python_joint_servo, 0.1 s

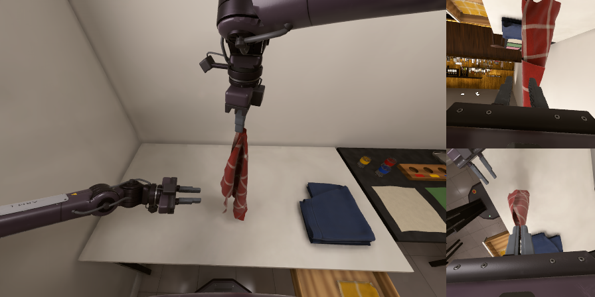R joints 149 8 -128 92 -63 57 -83, 475 -42 1381, 0 0 -100, 94 -34 0, 2. L joints 73 72 -114 113 -1 34 52, 409 93 1127, 13 -95 -29, 99 13 0, 28. Torso joints 934. Base. Head 0 46. Camera 137 2 1646, 69 0 -72, 0 -100 0
right.servo_j([2.600, 0.140, -2.229, 1.599, -1.102, 0.994, -1.446])
right.gripper.move(0.002)
left.servo_j([1.280, 1.251, -1.988, 1.978, -0.023, 0.585, 0.903])
left.gripper.move(0.028)
torso.move(0.934)
base.move(0.000, 0.000, 0.000)
head.move(0.001, 0.799)

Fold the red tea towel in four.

right.servo_j([2.611, 0.148, -2.232, 1.621, -1.087, 0.993, -1.586])
right.gripper.move(0.004)
left.servo_j([1.299, 1.214, -1.984, 1.947, -0.062, 0.620, 0.895])
head.move(0.001, 0.800)
